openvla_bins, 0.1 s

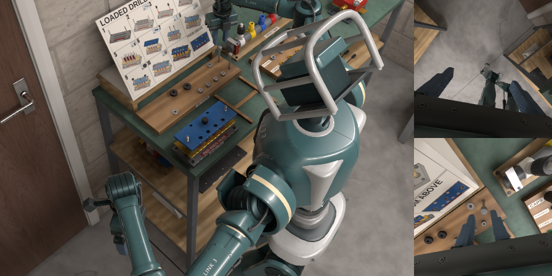R 49 -369 1746, -4 62 79, 91 -30 28, 30. L -199 237 1198, -4 61 79, 19 -77 61, 110. Base. Camera 1286, 4 -61 -79

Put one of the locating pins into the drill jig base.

128 132 133 128 128 128 69 128 128 128 128 128 128 255 128 128 128
